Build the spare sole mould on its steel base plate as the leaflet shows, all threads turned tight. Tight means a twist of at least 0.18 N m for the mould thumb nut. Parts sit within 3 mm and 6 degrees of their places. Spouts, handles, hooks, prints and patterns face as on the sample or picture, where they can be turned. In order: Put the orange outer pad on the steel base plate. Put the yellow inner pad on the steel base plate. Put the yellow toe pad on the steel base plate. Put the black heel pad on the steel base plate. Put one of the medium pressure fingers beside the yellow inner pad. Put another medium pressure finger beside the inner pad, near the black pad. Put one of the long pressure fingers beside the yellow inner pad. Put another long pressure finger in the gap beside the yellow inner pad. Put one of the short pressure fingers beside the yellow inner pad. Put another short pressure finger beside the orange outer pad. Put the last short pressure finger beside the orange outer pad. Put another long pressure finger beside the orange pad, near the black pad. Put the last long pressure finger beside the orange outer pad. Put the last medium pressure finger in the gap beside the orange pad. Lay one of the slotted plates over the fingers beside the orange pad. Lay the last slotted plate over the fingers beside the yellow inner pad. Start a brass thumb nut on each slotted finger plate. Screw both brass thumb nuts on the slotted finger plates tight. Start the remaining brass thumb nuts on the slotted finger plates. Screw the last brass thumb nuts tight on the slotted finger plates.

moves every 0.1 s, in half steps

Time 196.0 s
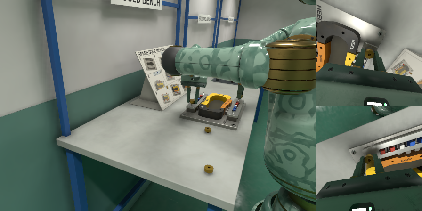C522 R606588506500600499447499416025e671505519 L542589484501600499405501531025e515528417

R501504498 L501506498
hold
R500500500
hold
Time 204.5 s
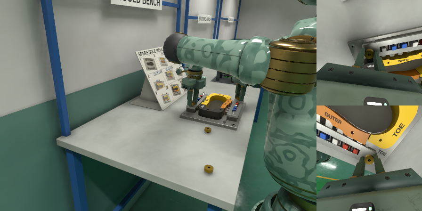C522 R606591507500600500485500599026e674518520 L542591484500600498585501553026e516519419

R501500498500616500500e504510499 L502498501501616498500
R501500498500616500500 L502498501501616498500
R501500496499616502500 L502498501502616499500
R501500496499618502500 L502500501501616498500
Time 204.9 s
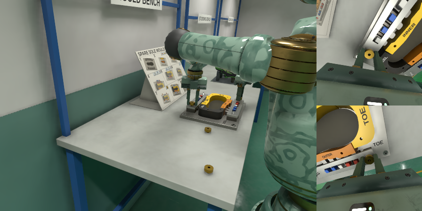C522 R606591507500600500564500577026e675521520 L542591484500600499596500473026e517516420

R501500496498616501500 L502500501501616498500
R501500496498614501500e502512499 L502500501501616498500
R499500496498614501500 L502500501501616498500
R499500496498616501500 L502500501501616498500
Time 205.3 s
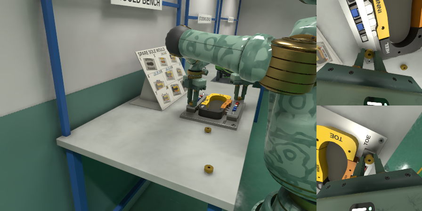C522 R606591507500600500599500515026e675524520 L542591484500600499554499416026e517514420

R499500496498616501500 L502500501501616498500
R499500496498616501500 L502500501501616498500
R499500496498614501500e502512499 L502500501501616498500
R499500496499616502500 L502500499500616500500
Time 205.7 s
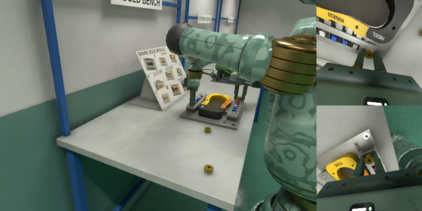C522 R606591507501600500570500429026e676527519 L542591484500600499463499407026e518513420

R499500496499614502500 L502500499500616500500
R499500496499610502500 L502500499500610500500
R499500496499588502500 L502500499500582500500
R499500498499562502500 L502500499500552500500
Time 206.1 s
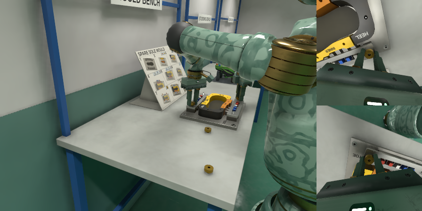C522 R606591507501600500502500400026e676530519 L542591484500600499410500456026e518511420

R497500497499548502500e504526495 L502500499500538500500
R497500497499546502500e502562486 L502500499500534500500
R497500495499542502500e502584480 L502500499500530500500
R499500496499526502500 L502500499500518500500
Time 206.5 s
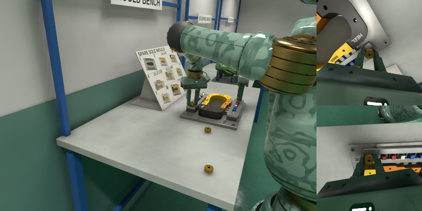C522 R606591507501600500469500405026e677540517 L542591484500600499402500480026e518511420

R499500496499510502500e500526492
hold
L502500499500500500500
hold
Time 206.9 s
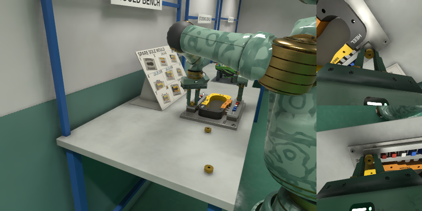C522 R606591507501600500464500407026e677543516 L542591484500600499401500483026e518511420

hold
R499500498499476502510 L502498499500476500510
R499500498499448502500 L502498499500448500500
R499500498499418502500 L502498499500418500500
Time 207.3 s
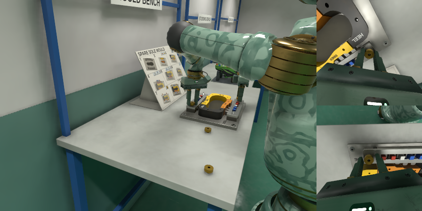C522 R606591506500600500480500402036e677543516 L542591484500600499405500468026e518511420

R501498498500396500500 L502498499500396500500
R501498498502386501500 L502498499500384500500
R500498500501386502500 L500500500500384500500
R500500500500386500500 L498500499500386500500
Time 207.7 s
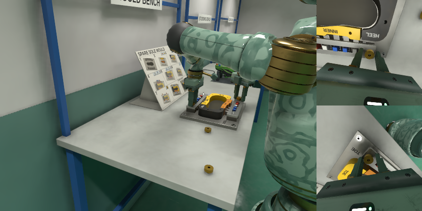C522 R606591506500600500546500411036e677539517 L543591484500600499446499416036e518512420

R500500500500384500500 L500500500500384500500
R501498498500384500500 L501498498500384500500e493514496
R500498500502384501500 L501498498500384500500
R501498498502384501500 L501500498500384500500
